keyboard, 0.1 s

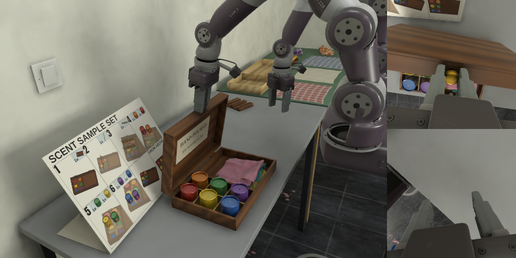R 296 487 1130, -2 100 -1, -49 0 87, 61. L 1 375 900, -15 98 10, 52 -1 85, 21. Base. Camera 650, -3 45 89, 100 6 0

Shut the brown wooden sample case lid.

L> d7 f2 s5 l1 x7
